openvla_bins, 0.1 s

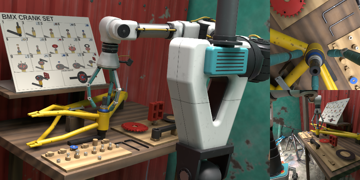R -115 58 1532, -11 97 22, -25 18 -95, 59, tips 0 -36 199, 31 18 200, -31 18 199. Base. Camera 531, 11 -97 -22

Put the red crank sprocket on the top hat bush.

129 122 127 128 128 128 114 128 124 128 132 130 128 124 130 128 128 128 128
